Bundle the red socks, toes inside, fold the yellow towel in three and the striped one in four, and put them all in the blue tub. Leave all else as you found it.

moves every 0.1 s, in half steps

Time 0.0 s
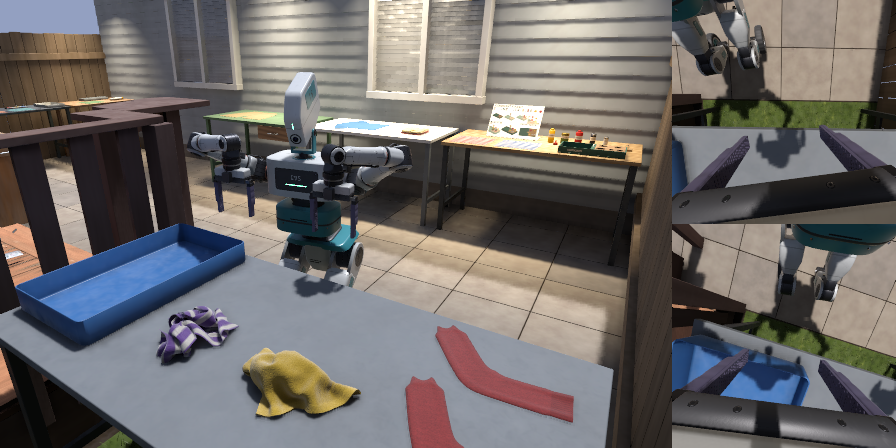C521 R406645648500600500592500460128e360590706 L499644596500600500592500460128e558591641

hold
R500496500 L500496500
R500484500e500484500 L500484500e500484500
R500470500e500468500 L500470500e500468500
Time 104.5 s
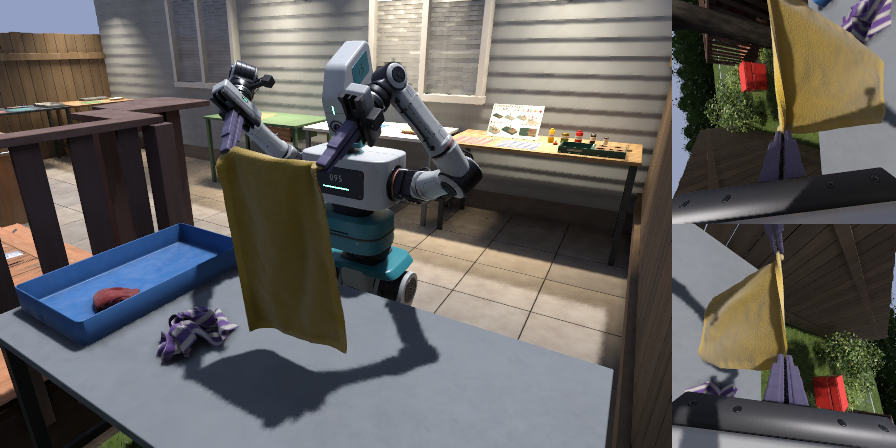C521 R440554499498558418446431452003e421546619 L495554463447558438528581552004e578573516

hold
hold
hold
hold
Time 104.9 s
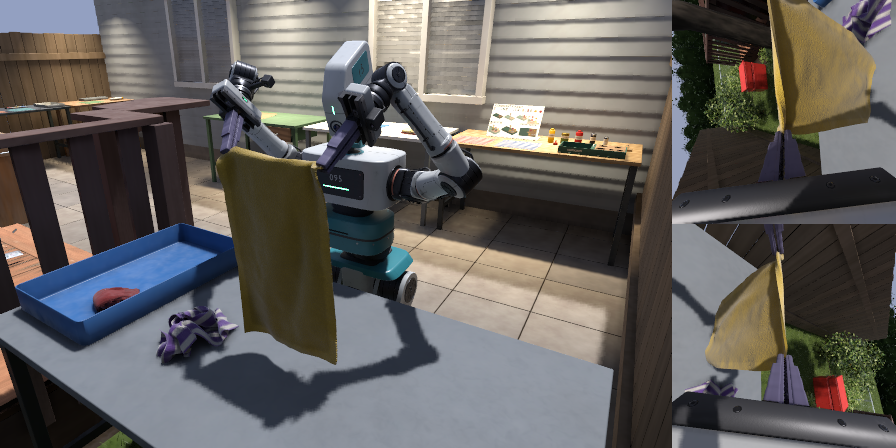C521 R440554499498558418446431452003e421546619 L495554463447558438528581552004e578573516

hold
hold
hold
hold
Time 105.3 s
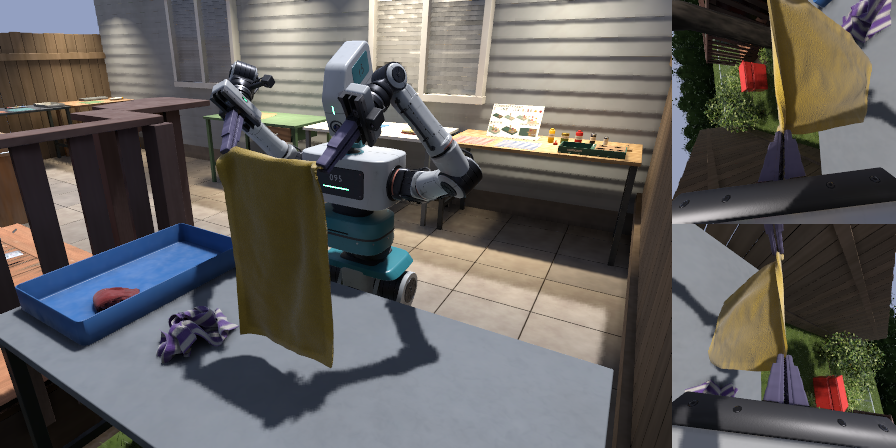C521 R440554499498558418446431452003e421546619 L495554463447558438528581552004e578573516

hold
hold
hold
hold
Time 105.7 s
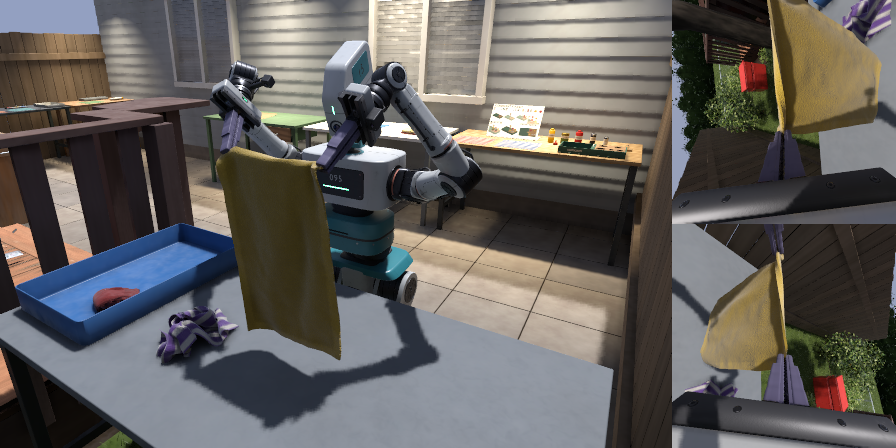C521 R440554499498558418446431452003e421546619 L495554463447558438528581552004e578573516

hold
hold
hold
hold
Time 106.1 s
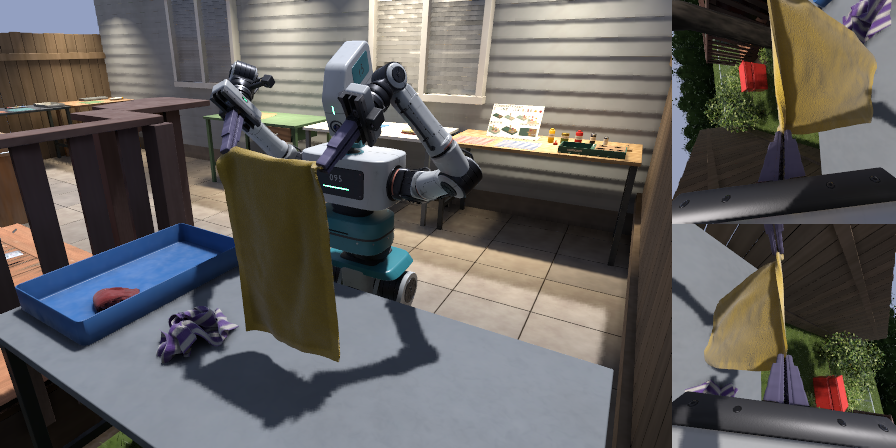C521 R440554499498558418446431452003e421546619 L495554463447558438528581552004e578573516

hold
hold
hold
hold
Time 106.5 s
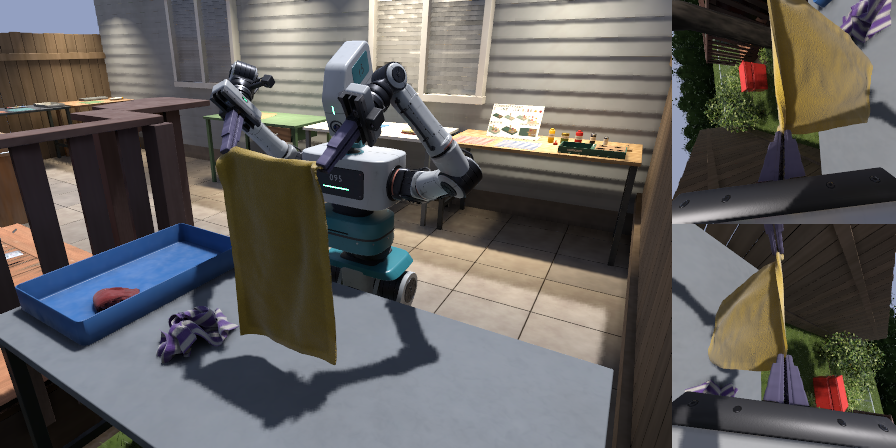C521 R440554499498558418446431452003e421546619 L495554463447558438528581552004e578573516

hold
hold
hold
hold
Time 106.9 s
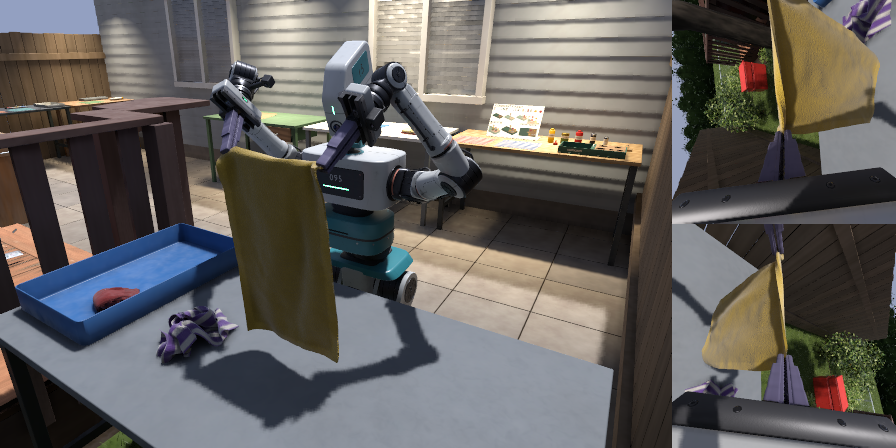C521 R440554499498558418446431452003e421546619 L495554463447558438528581552004e578573516

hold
R504514507503500500500e501496507 L505514506503500497500
R509532516510500499500e498496510 L511532515506500495500e517506501
R517554528516498496500 L519554526510500491500
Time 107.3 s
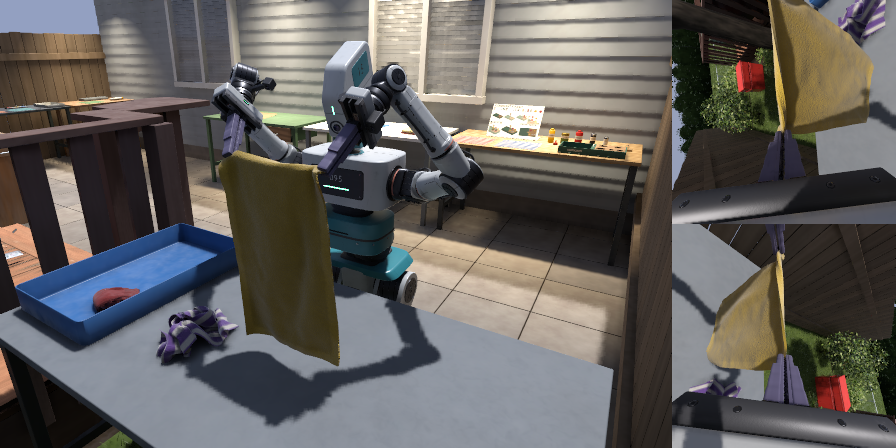C521 R441557501498560420446432450003e421546620 L496557465448560439529579554004e579574516

R527572538521498497500 L527572541516502488500
R535576552521498497500 L533576554518502487500
R544568566520498495500 L543570564518500487500
R549558577519498494500 L551560576516500488500
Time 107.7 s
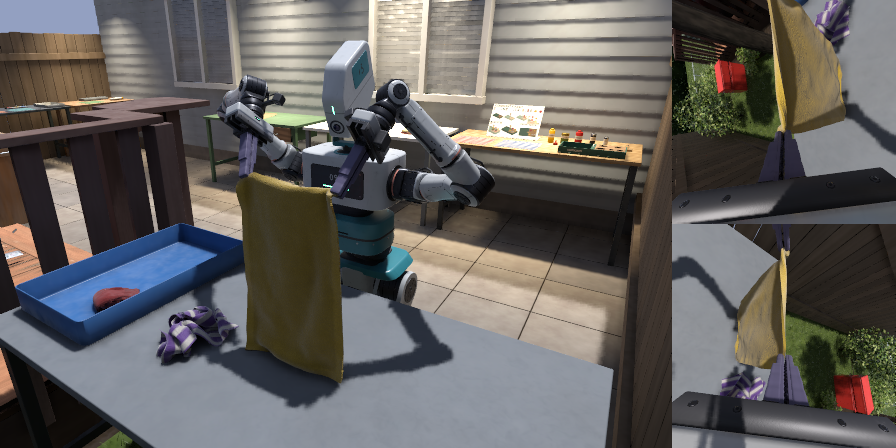C521 R449573512501571430445442440003e417546624 L503573476453571447536570562004e587579516

R552554580519498494500e490492534 L553554582516502488500
R552556577521498494500e497490527 L553558579519502485500e540504514
R549562574526498495500 L551562576522500480500e537494517
R547568571528498498500 L547568571524500476500e530488518
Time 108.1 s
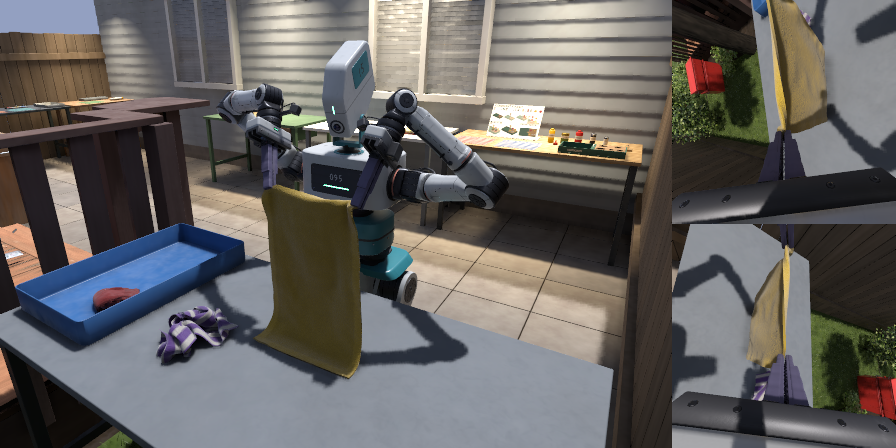C521 R460586529504581441443454432003e416545630 L514586493461581456543558570004e597581519

R547574568531498498500 L545574570527500473500e523486517
R545574567533498500500 L547574568528500471500e516490512
R545574567533498500500 L545574567528500471500e516490512
R545574567533500500500 L544576568527498473500e512498508
